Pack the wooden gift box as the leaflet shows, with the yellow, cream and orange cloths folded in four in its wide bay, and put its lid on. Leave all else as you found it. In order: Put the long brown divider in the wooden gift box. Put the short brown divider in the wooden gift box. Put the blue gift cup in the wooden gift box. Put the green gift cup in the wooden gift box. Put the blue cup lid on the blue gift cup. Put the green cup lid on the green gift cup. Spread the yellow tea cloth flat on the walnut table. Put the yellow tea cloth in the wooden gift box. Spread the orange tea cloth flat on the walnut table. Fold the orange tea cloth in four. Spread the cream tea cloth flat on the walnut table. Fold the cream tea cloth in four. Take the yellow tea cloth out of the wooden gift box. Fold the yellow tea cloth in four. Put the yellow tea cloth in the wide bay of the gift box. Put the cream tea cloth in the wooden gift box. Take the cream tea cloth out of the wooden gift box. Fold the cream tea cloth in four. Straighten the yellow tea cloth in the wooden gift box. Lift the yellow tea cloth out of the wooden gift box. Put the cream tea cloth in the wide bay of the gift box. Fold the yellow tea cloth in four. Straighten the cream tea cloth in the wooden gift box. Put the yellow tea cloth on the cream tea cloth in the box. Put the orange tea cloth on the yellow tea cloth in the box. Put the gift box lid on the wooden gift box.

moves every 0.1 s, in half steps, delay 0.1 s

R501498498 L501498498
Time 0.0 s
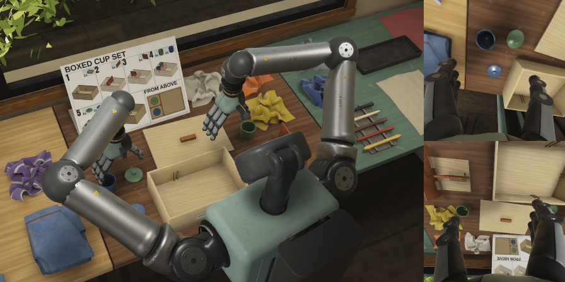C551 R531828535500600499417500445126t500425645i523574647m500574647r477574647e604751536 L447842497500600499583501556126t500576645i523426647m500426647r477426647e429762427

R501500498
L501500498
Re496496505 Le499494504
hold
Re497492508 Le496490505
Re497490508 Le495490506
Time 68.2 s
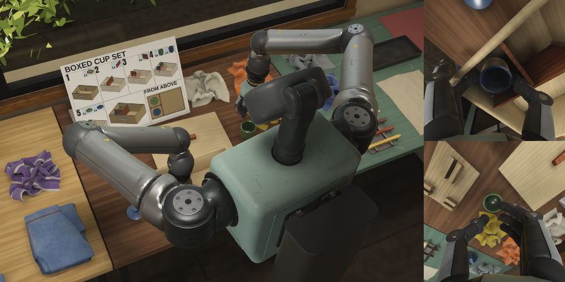C551 R553851569499600499406500533018t500481645i523517647m500517647r477517647e618750549 L495868479500600500533500594051t500537645i523419644m500469647r477418644e436759455

L500506497
L498506496
L498506496
L498508496
L500506497
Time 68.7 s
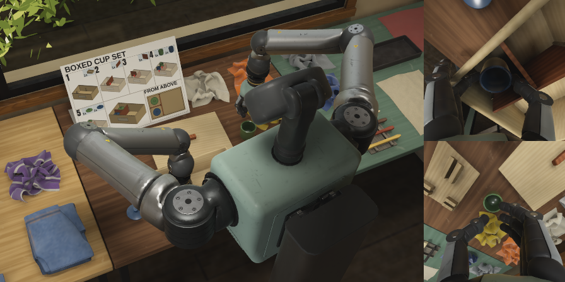C551 R554851569499600499406500533018t500481645i523517647m500517647r477517647e618750549 L495870480500600500533500595051t500537645i523419644m500469647r477418644e437760455

L500504497e499496502
hold
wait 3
L498502496t500495500m500507499
Lt500499500m500500501
Lt500501500m500499500
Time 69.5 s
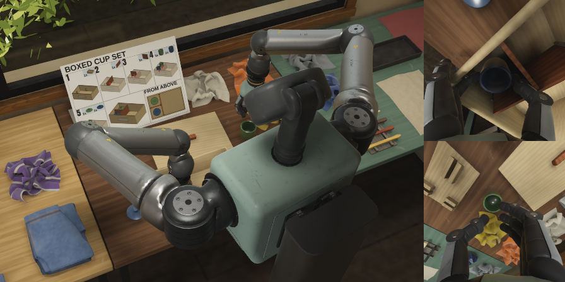C551 R553851569499600499406500533018t500481645i523517647m500517647r477517647e618751549 L495871480500600500533501594051t500538645i523419644m500468647r477418644e437760456

hold
Lt500501500m500499499
Lt500502500m500498499
Lt500503500m500497499
Lm500496499
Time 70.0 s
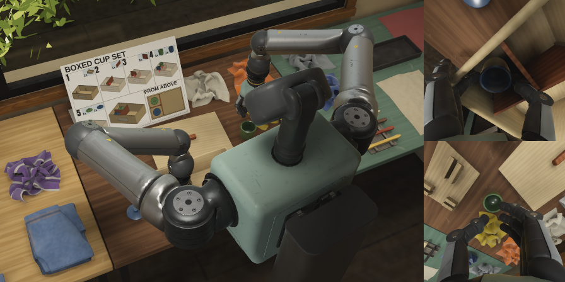C551 R554851569499600499406500533018t500481645i523517647m500517647r477517647e618751549 L495871480499600500533501594053t500539645i523419644m500468647r477418644e437760456

Lt500504499
Lm500495499
Lm500494499
Lt500504500
Lt500505500m500493499
Lm500492499
Lt500506500m500491499
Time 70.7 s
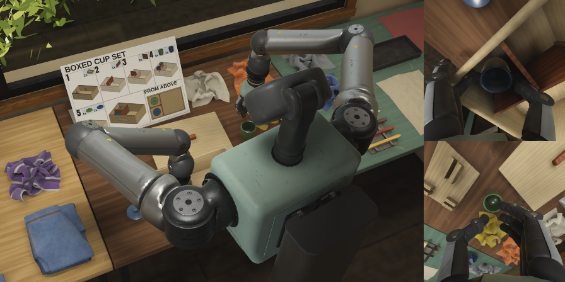C551 R553851569499600499406500533018t500481645i523517647m500517647r477517647e618751549 L495871479499600499533501594053t500539645i523419644m500469647r477418644e437760456

hold
Lm500490499
Lt500506500m500489500
Lt500507500
L498500496m500488499
Lm500488499
hold
Lt500508500m500487499
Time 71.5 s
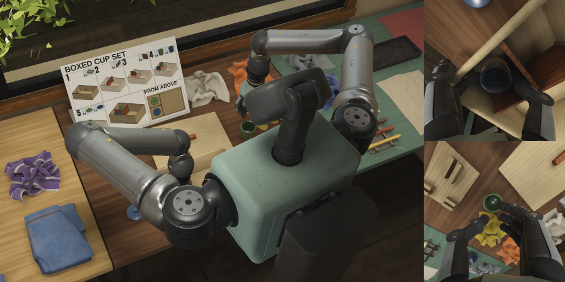C551 R553851569499600499406500533018t500481645i523517647m500517647r477517647e618751549 L495871479499600500533501594054t500540645i523419644m500468647r477418644e437760456

Lm500486499
Lt500508499
Lt500508499m500485498
hold
Lt500509499m500485498
Lm500484499
Lt500510500
Lt500511500m500483499
Li500501501
